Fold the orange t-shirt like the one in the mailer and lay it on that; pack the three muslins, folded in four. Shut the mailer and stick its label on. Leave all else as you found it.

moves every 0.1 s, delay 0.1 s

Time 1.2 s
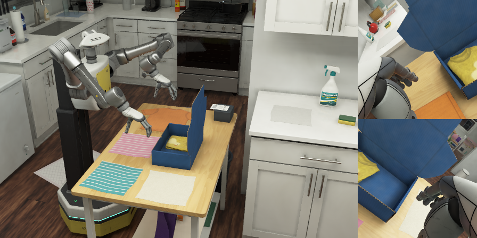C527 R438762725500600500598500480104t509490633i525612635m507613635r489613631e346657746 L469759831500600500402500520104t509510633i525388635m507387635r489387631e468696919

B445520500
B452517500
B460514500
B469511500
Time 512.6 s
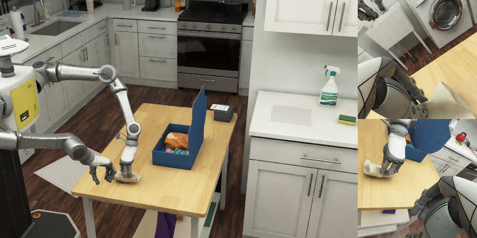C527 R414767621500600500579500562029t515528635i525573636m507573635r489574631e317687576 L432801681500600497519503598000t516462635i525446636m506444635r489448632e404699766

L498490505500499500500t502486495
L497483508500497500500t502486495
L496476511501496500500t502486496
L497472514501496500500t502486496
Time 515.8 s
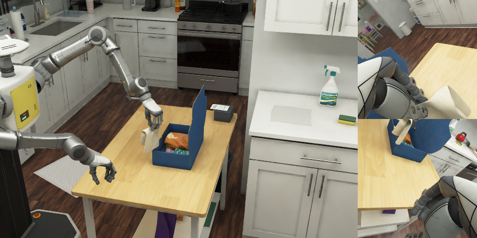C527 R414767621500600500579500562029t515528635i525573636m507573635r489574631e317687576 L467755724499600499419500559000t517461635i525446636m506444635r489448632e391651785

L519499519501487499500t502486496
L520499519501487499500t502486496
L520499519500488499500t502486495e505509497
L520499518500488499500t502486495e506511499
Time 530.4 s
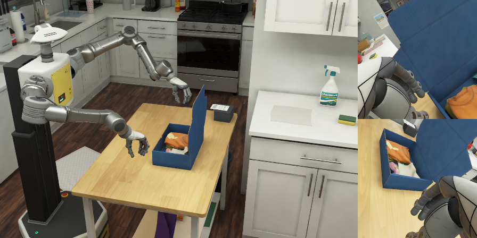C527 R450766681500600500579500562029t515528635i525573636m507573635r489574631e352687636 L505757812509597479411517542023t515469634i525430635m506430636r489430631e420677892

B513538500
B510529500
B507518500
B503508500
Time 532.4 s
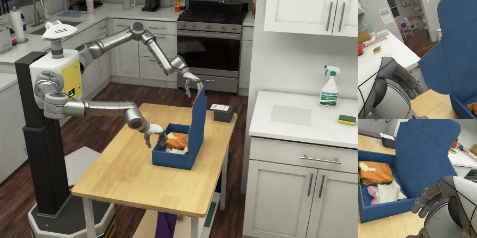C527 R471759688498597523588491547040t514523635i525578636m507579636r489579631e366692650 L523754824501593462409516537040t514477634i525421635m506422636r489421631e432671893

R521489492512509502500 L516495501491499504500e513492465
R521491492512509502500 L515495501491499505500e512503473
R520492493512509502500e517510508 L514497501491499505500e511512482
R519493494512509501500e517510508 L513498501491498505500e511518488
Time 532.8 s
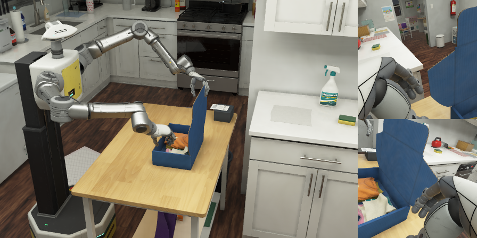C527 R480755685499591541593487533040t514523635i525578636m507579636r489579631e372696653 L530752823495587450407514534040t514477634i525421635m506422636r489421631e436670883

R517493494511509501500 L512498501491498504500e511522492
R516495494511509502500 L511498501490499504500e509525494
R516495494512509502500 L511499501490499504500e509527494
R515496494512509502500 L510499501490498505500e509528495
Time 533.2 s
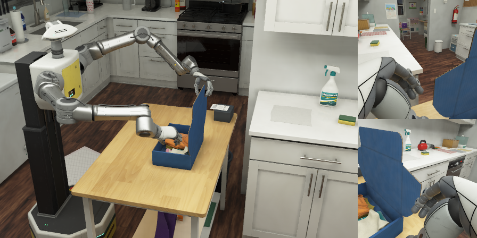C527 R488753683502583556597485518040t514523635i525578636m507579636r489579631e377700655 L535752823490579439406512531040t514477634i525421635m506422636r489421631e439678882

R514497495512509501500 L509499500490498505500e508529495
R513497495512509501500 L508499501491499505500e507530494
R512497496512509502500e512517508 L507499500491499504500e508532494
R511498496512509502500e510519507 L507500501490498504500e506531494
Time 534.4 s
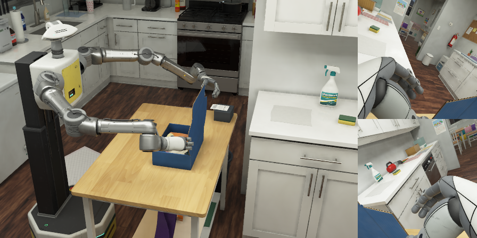C527 R503751679525544586597497474040t514523635i525578636m507579636r489579631e381717659 L544751822481544412403502523040t514477634i525421635m506422636r489421631e443711876

R504502507508506501500e503514504 L496502493494499503500
R505505514505503501500e505515508 L493505487497499502500
R505506518e508509508 L492507482
R504506519e508507508 L493506483499500500500
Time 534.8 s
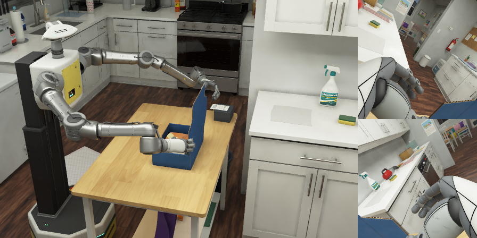C527 R506753683529537588595500469040t514523635i525578636m507579636r489579631e381721660 L543753816480538410402500521040t514477634i525421635m506422636r489421631e443712876

R502503512e506504506 L494504489
R500500505
hold
hold
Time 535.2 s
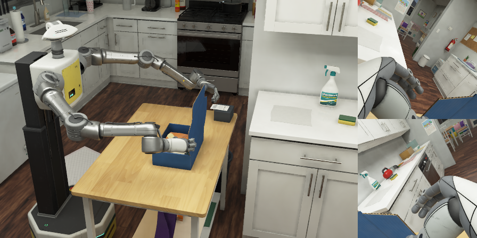C527 R507755686529537588595500469040t514523635i525578636m507579636r489579631e382721661 L542754813480537409402500522040t514477634i525421635m506422636r489421631e443712876

L497499501
hold
R499500503 L497500499
R501501506 L496501495
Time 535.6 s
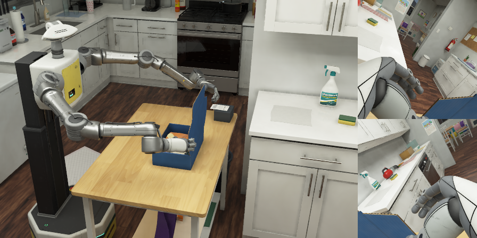C527 R507755687529537588595500469040t514523635i525578636m507579636r489579631e382721661 L542755813480538409402500522040t514477634i525421635m506422636r489421631e443713875

R503503511 L494503490
R504504515 L493505486500499500500
R505506517 L493505484
R506506517 L494505483
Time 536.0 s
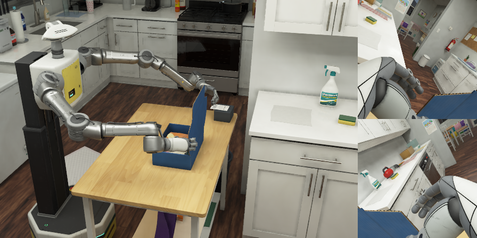C527 R509757692529537588595500469040t514523635i525578636m507579636r489579631e384723663 L541757808481537409402500521040t514477634i525421635m506422636r489421631e443712876

R505505515 L494505485
R504503513 L494505488
R501501508 L495502492
R499500504
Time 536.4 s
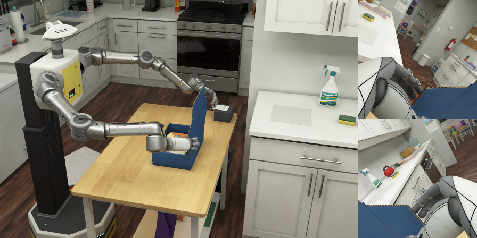C527 R512759697529537588595500469040t514523635i525578636m507579636r489579631e386724665 L540759802481538409402500521040t514477634i525421635m506422636r489421631e444713874

hold
hold
R499498501
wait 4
R499498501t501505500i500496500m500496500r500497500 Lt501496500i500504500m500504500r500503500
Rt501507500i500494500m500494500r500495500 Lt501494500i500505500m500506500r500505500
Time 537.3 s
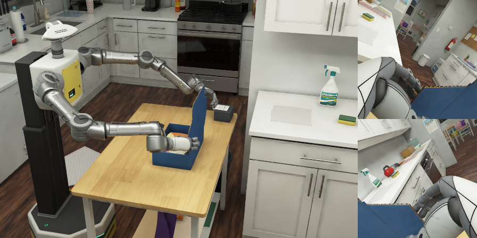C527 R512759697529537588595500469038t514524635i525577636m507578636r489578631e386724665 L540759802481538409402500521038t514476634i525422636m506423636r489422631e444713874

Ri500494500m500494500 Li500505500r500505500
R498498501t501506500i500494500m500494500r500496500 Lt501495500i500505500m500506500r500505500
Rt501505500i500494500m500494500r500496500 Lt501496500i500505500m500506500r500505500
Rt501505500i500494500m500494500r500496500 Lt501496500i500506500m500506500r500505500
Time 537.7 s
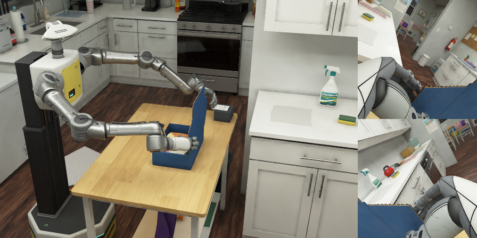C527 R512759697529537588595500469021t516532635i525569636m507570636r489572631e386724665 L540759802481538409402500521023t515470634i525429636m506431636r489428631e444713874

Rt501505500i500494500m500494500r500496500 Lt501496500i500506500m500506500r500505500
Rt501505500i500494500m500494500r500496500 Lt501496500i500506500m500506500r500505500
Rt501505500i500494500m500494500r500496500 Lt501496500i500506500m500506500r500505500
Rt501505500i500494500m500494500r500496500 Lt501496500i500506500m500506500r500505500
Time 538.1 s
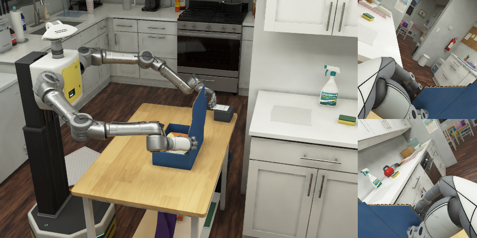C527 R512759697529537588595500469007t517538635i525561636m507562636r489567631e386724665 L540759802481538409402500521011t516465634i525437636m506438636r489435631e444713874

Rt501505500i500493500m500494500r500496500 Lt501496500i500506499m500506499r500505500
Rt501505500m500495500r500495500 Lt501496500i500506499m500505499r500505500
Rt500502499i500497499m500498499r500495500 Lt501496500i500504500m500503500r500505500
Rt501507497i499496498m500498498r500493500 Lt500497499i499501500m500500499r500507500
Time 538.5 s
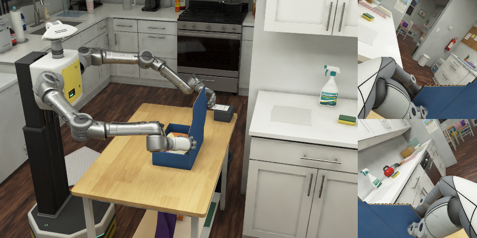C527 R512759697529537588595500469000t517541635i525556636m507557636r489561631e386724665 L540759802481538409402500521001t517461635i525444635m506444635r489441631e444713874

Rt501510496i499495498m499498498r500491500 Lt500493498i499502499m500501499r500506500
Rt501511496i499497498r500492500 Lt501492497i499502498
Rt501510497i499498499r500499499 Lt501491497i499503498m500503499
Rt501510497i499498499r500498499 Lt501492497i499503499r500503498
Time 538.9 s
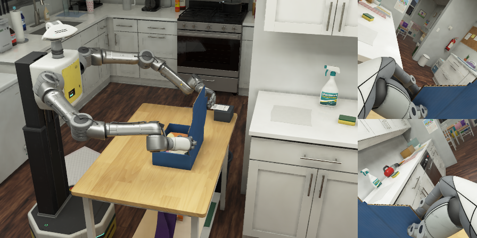C527 R512759697529537588595500469000t517540635i524554636m506556635r489555632e386724665 L539759802481538409402500521000t517461634i524445634m506445635r489445632e444713874

Rt501511497 Lt500492498m500503499r500504498
Rt501511497i500499499r500499500 Lt500492498r500503499
Lt500492497r500502499
Lt500491497i500502499r500503499
Lt500491497
Lt500491497
Rt501510497i500499499r500498499 Lt500492498
Lt500492498
Lt500492498i500502500
Lt500491498
Lt500491497
Lt500491497r500504498
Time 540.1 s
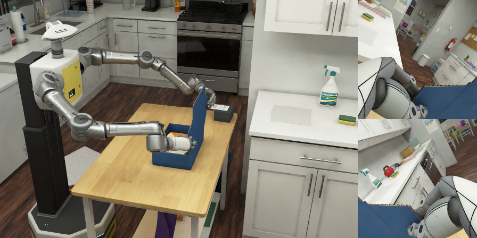C527 R512759697529537588595500469000t517540635i525555636m506556635r489555632e386724665 L540759802481538409402500521000t517461634i525445635m507445635r488446632e444713874

Lt500492497
R498499501 Lt500492497
Lt500491497
Lt500491497
Lt500491497
Lt500491497
Lt500491498
Re504509505 Lt500491498
Re502520507 Lt500491497
Re501526509 Lt500491497
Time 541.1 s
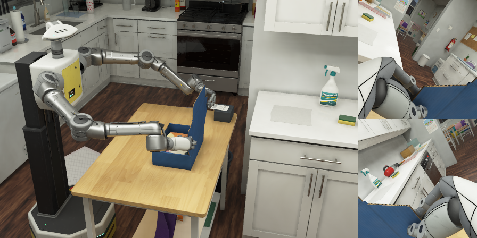C527 R511759697529538588595500469000t517540635i525555636m506556635r489555632e385727665 L540759802481537409402500521000t517461634i525445635m507445635r488446632e444713874

R498499502t501510497r500498499e502526510 Lt500491497
R499499502500500499500t501510497i500499499e502527513 Lt500491497
Rt501510497e503527515 L497499501500499500500t500491497
R498500501500502500500t501510497e500520510 L497500501500497500500t500492497
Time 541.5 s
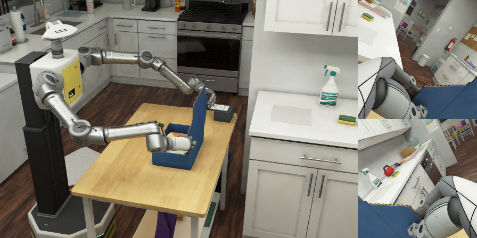C527 R511759697529538588595500469000t517540635i525555636m506556635r489555632e384738668 L539759802481538409402500521000t517461634i525445635m507445635r488446632e444713875

R496500502500505500500t501510497e495512502 L496500502500495500500t500492497
R494499502500508500500t501510497e489506494 L493500502500492500500t500491498
R492500502500510500500t501510497i500500499 L491500502500490500500t500491498
R491500503500512500500t501510497i500500499 L490500501500488500500t500491498
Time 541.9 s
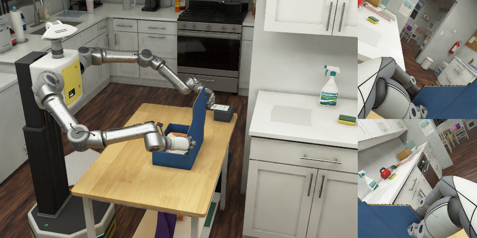C527 R511759697536538585592500462000t517540635i525555636m506556635r489556632e379740665 L538759802489537408401500512000t517461634i525445635m507445635r488445632e441711884

R490500505500513500500t501510497i500500499 L489501500500487500500t500492497
R489500508501512499500t501510497i500500499r500496498 L487501498500488501500t500492497
R489500509501512499500t501510497 L487500497500489501500t500492497
R491500510501512499500t501510497 L488499497500488500500t499492498i500501499e476569502
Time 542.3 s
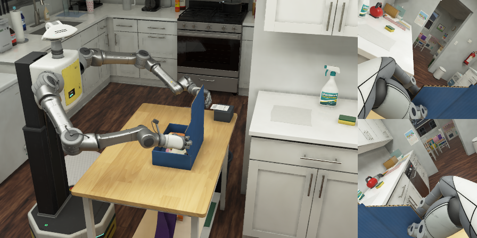C527 R507759698550539578584500446000t517540635i525554636m506557635r489557632e371750665 L535759803505538408400500495000t517461634i525445635m507445635r488444632e432729896

R492500511501513499500t501510497 L488499497499487500500t499492498
R492500512501513499500t501510497m500498499 L488500496499486500500t499492498
R492500512501513499500t501510497 L487500494498487500500t499493498
R492500513501513499500t500510497i500500499 L487500492498487499500t499493498
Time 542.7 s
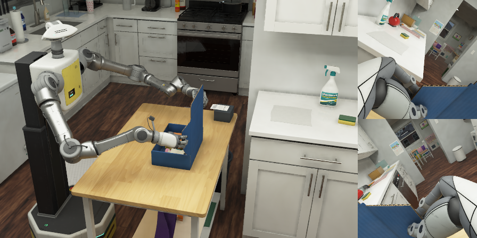C527 R504759700564538567572500431000t517540635i525555636m506556635r488557632e368766677 L531759803522539411403500476000t517460634i525445635m507444635r488444632e423752893

R493500514501513500500t500510497i500500499 L488500491498487499500t499493498
R495500515500513500500t500510497i500499499e505522532 L489499490499487500500t499493498
R496500515500512500500t500510497r500497499e506518530 L490500489499488500500t499493498i499503499
R497500513500509499500t500510497e506515528 L491500490499490500500t499493498
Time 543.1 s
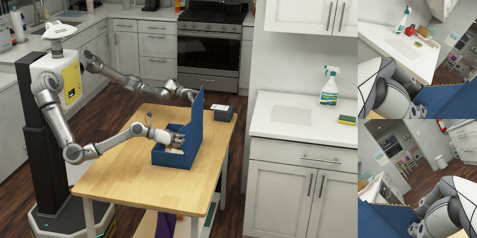C527 R502759704576538553558500418000t517541635i525555636m506556635r488555631e368776689 L528759802539539417409501458000t517460634i525444635m507444635r488446632e417765885

R498500511501507499500t500509497i499498499e506511523 L493500491499493500500t499494498
R499500508501504500500t500509497e505506515 L495500492499496500500t499494498
Rt500510497e504502507 Lt499494498
Rt500510497 Lt499493498
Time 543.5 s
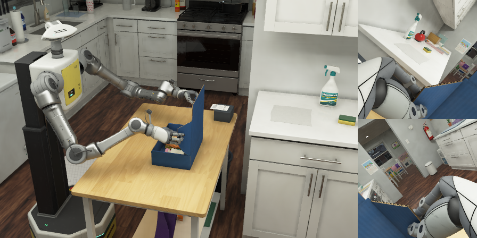C527 R501759706580538546550500413000t517541635i525556636m506556635r488554631e369780695 L526759800547538421414501449000t517460634i525444635m507445635r488447631e416769881

R501500504t500510497 Lt499493498
Rt500510497 Lt499493498
R500500506500501500500t500510497 L498500495499499500500t499493498
R499499509500504500500t500510497 L495499493499496500500t499493498
R497499512500507500500t500510497 L492499491499493500500t499493498
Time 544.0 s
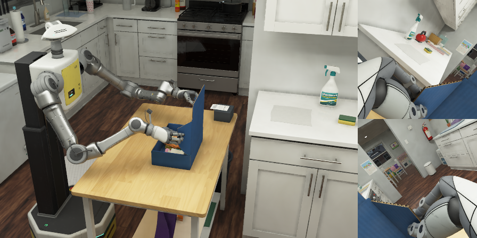C527 R501759706581537545548500412000t517541635i525556636m506556635r488554631e369781697 L525759800548538421415500448000t517460634i525444635m507445635r488447631e415770879

R497499515500509500500t500510497 L490499489500490500500t499493498
R498499517500511500500t500510497 L490499486500489499500t499493498r500502499e497511472
R500498518499512500500t500510497 L490499483499488499500t499493498e498509468
R501499519499512500500t500510497i500497498e513501525 L492499482499487500500t499493498i499505498
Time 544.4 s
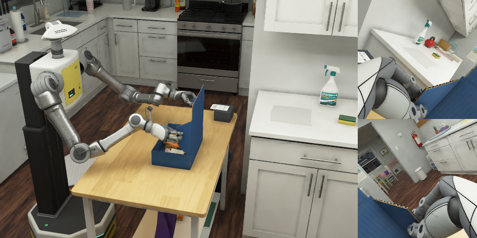C527 R500759711588538529532500405000t517541635i525557636m506556635r488553631e372784709 L522759797562538431425501434000t517460634i525443635m507445635r488448631e413775869

R502499519500512500500t500510497e514496516 L493499481500488500500t499493498i499504499r501500500
R503499517500510500500t500510497i499496498e514494509 L495499482500490500500t499493498
R504499515500506500500t500510497i499495498e513494506 L496499484500493499500t500493498i499505498
R503499511500503500500t500510497e509496503 L497499487499497499500t499493498
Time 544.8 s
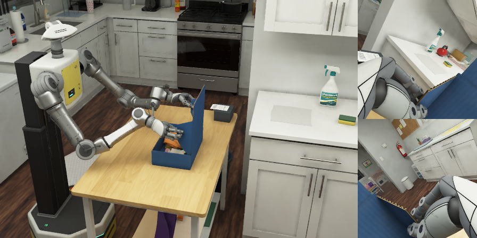C527 R500759715591538516517500401001t517541635i525558637m506556635r488553631e377783714 L521759793571538441436500423002t517460634i525441636m507443636r489447631e413777858

Rt500510497i499494497 Lt499493498
Rt500510497i499493497 L498499492500501500500t499493498r499500500
Rt500510497i499493497 L498499493t499493498
Rt500510497i499493497 Lt499493498
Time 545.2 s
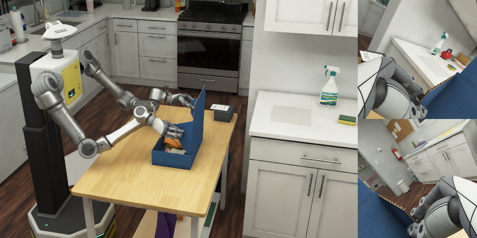C527 R501759716592538513514500401001t517541635i525559637m506557635r488553631e377782714 L521759792573538444439500421003t517460634i525440636m507442636r489447631e413777856

R501499505t500510497i499493497 Lt500494498
R500499506t500510497i499493497 L497500494t500494498
R498500508500499500500t500510497 L494500493499501499500t500494498i499508497
R496501511499500499500t500510497 L490501493499499499500t500494498
R493501512499500499500t500510497i498493497e499500499 L487501493499499500500t500494498m499506497
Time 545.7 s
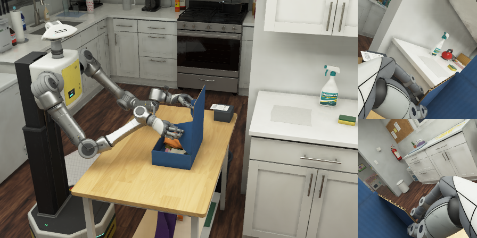C527 R500759717592537511512500401002t517540635i526559637m506557635r488553631e377783716 L519759792575538445441500420004t517460634i526439636m507441636r488447631e411779855

R491502512500500499500t500510497i498493497e497499494 L486503494499499499500t500493498
R490504511t500510497i498492497e496500493 L485505493t500493498
R489507511500499499500t500510497i499492497e493503496 L485507494499501499500
R489508510500499499500t500510497i499492497 L486508495499501499500
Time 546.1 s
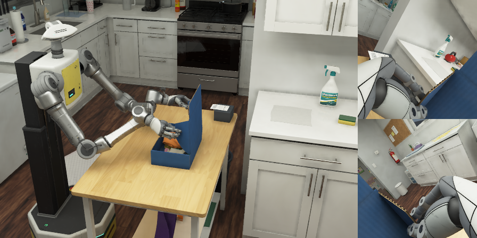C527 R495761720593536509510500400003t517540635i526560637m506557635r488553631e374784714 L514761792577536447443500418005t517461634i526438636m506441636r488447631e408781855

R490509509500498499500t500510497i498492497 L487509496499501498500
R490510508501498498500t501510497i498492497 L487510496499502498500
R490511508t501510497i498491497 L487511497498503498500
R491511507500497499500t501510497m500498499 L488511497
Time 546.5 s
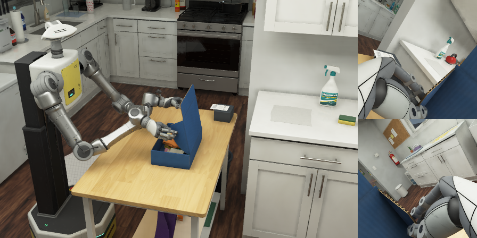C527 R491764721594533508509500400003t517540635i526560637m506557635r488553631e369788714 L509764793578534447444501417005t517461634i527438636m506441636r488447631e402785857

R492512507500497498500 L489511496498502499500
R493512507 L491511495499502498500e493505505
R495511506501498499500 L492510495499502498500i497511497
R497508506 L494508496499502499500
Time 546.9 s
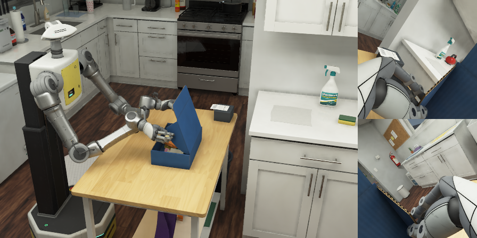C527 R487768722595530509509500400003t517539635i526560637m506557635r488553631e364790715 L505768794579530447444501417005t517461634i526438637m506442636r488447631e398788859

R499506505500498500500 L496505495
hold
hold
R501503504500498500500 L499503495499502499500
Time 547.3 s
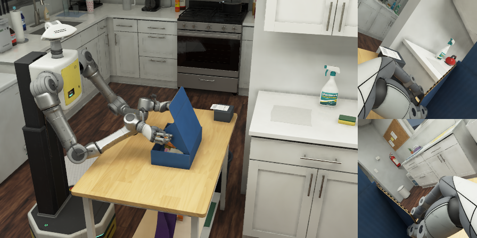C527 R486769722595529509509500400003t517539635i526560637m506557635r488553631e362791715 L504769794579530447444501417005t517461634i526439637m506442636r488447631e397788859

R500505505500498499500t502514495i497489495m500498499 L497504496t501490497i497513495m500507497r500501500
R498507506500498498500t502515495e496501497 L496507497498502498500t501489497
R497508506501499498500t502514496m500497499e495501498 L495508497498501497500t501489497i497514494
R496509506501499497500t501512496m500495498 L493509497498501497500t501489497i498513495r500501500
